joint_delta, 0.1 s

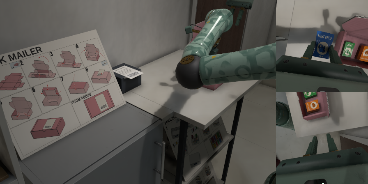R joints 84 55 -53 80 144 -130 -18, 541 -350 206, 0 36 -93, 100 1 0, 29. L joints 77 21 -69 109 101 -133 127, 501 60 114, 34 2 -94, 4 -100 -1, 43. Torso joints 279. Base. Camera 33 927 542, 58 -65 -49, -75 -66 -1

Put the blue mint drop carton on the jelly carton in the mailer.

R500500500500501500500500 L512401479426482498524499 B500500500
